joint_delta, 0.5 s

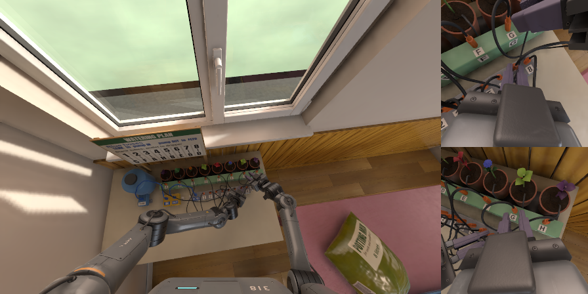R joints -13 3 6 83 -37 -29 -11, 426 -174 115, 54 42 -73, 62 -79 0, 21. L joints 24 4 -102 62 23 -37 56, 349 -124 76, 58 -36 -73, -53 -85 0, 10. Torso joints 766. Base. Head 0 66. Camera 219 0 1016, 41 0 -91, 0 -100 0

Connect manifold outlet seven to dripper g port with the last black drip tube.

R379518565692397471594500 L499499499498501501500490 B500500500
